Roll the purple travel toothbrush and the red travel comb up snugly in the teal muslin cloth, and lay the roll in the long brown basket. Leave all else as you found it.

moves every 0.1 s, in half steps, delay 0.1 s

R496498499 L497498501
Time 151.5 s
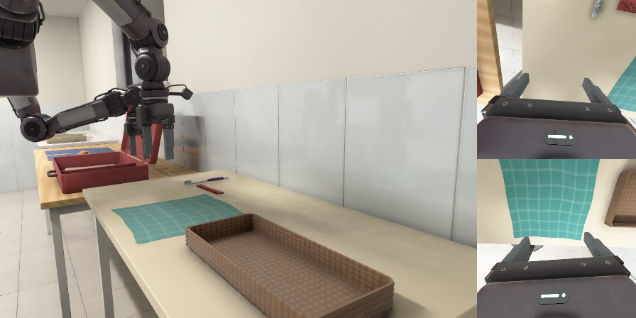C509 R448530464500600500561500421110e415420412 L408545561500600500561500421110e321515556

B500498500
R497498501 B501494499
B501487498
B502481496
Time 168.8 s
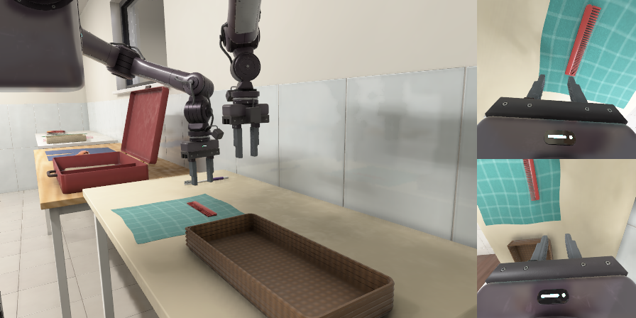C509 R504532465500600500586500550034e504438395 L470558511503600499426502433046e404462538

L498498569499466494500
L498498569499466494500
L498498567499466494500
L498498567499464494500
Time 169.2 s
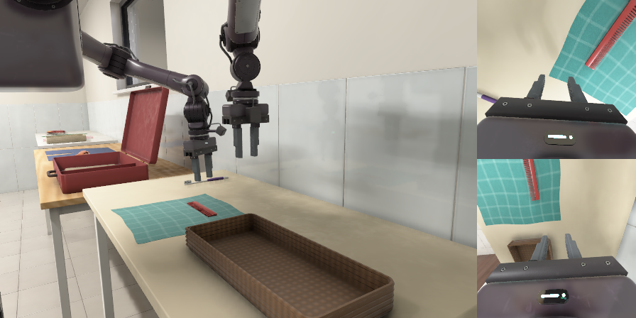C509 R504532465500600500586500550034e504438395 L470558527507600500446504416046e397462540

L498498567499464494500
L498496567499464494500
L498496567499464494500
L498498567499464494500e499496502
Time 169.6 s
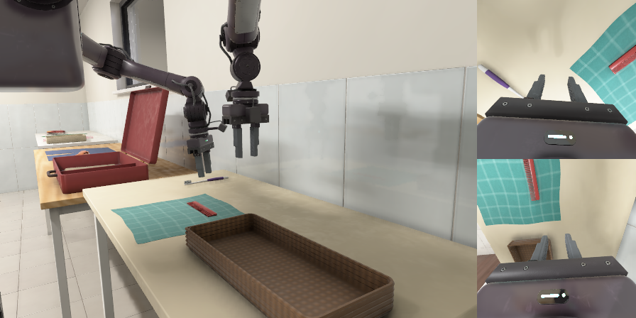C509 R504532465500600500586500550034e504438395 L470558542511599501472504404046e393462541

L498498567501464496500
L499496568501464496500
L498496567499464494500
L498496567499464494500
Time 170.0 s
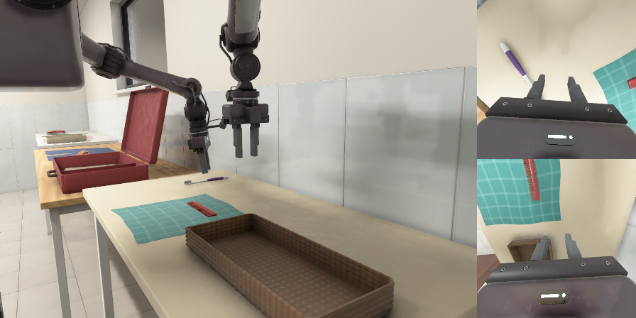C509 R504532465500600500586500550034e504438395 L470558558514599504499504400046e392462542

L497498564499466494500
L497498557499466494500
L498496552499466494500
L499496543501468496500
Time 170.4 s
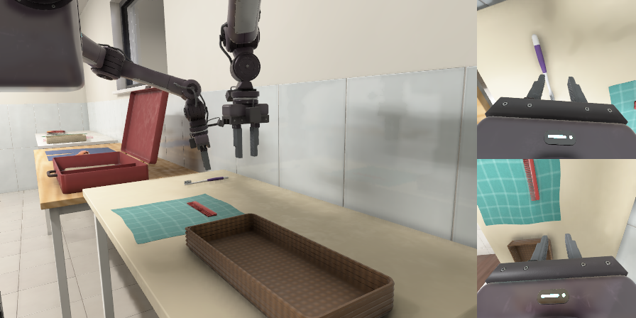C509 R504532465500600500586500550034e504438395 L469558572517598506526502403046e392463541

L498498535499468497500
L498498528499468494500
L499496523499472494500
L498496513501484498500
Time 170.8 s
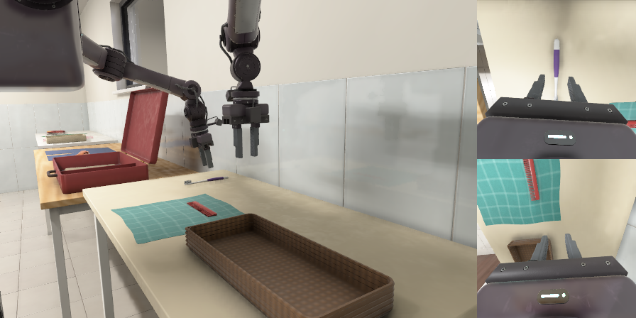C509 R504532465500600500586500550034e504438395 L469558579518598509548500412046e394464541

hold
hold
L498496496500500500500
hold
L502510494
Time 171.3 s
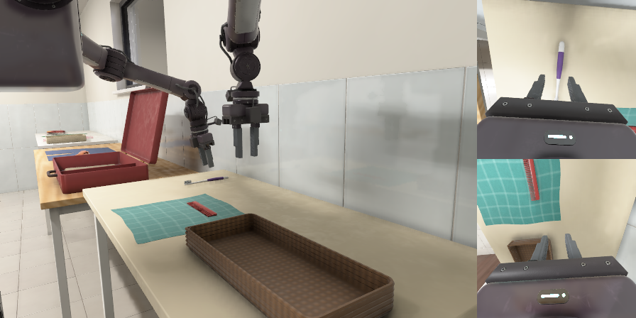C509 R504532465500600500586500550034e504438395 L469558580518598510550500413046e394464541

L508532491
L511546488
L508548491501502498500
L505542493
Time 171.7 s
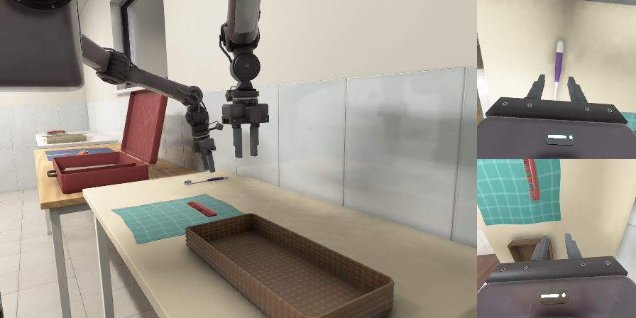C509 R504532465500600500586500550034e504438395 L471566578518598510549500413046e399468538

L499532494
L498518496
hold
hold
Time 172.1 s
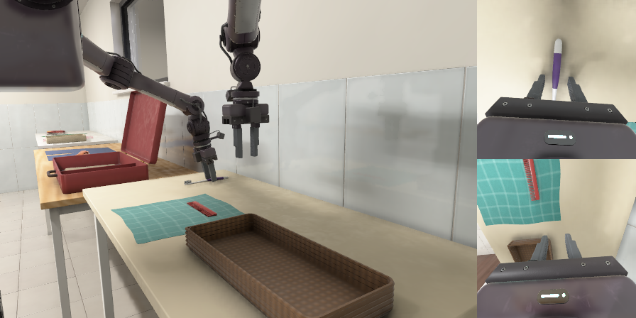C509 R504532465500600500586500550034e504438395 L472572578518598510549500413046e401471536

hold
L498496496500500500460
L498496496500500500460
L498496496500500500460
hold
L498498496500500500465
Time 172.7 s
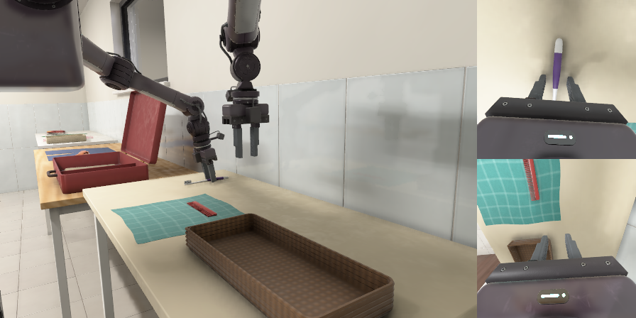C509 R504532465500600500586500550034e504438395 L472572578518598510549500413028e401471536

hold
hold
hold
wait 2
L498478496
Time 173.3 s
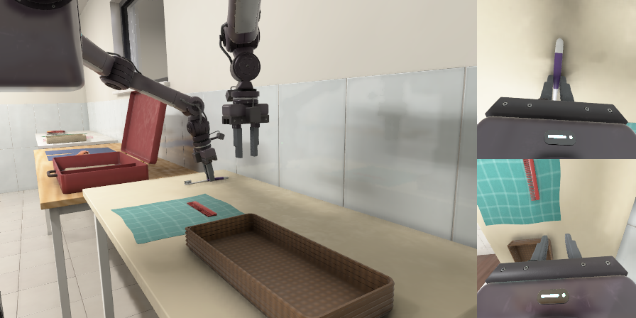C509 R504532465500600500586500550034e504438395 L472572578518598510549500413013e401471536

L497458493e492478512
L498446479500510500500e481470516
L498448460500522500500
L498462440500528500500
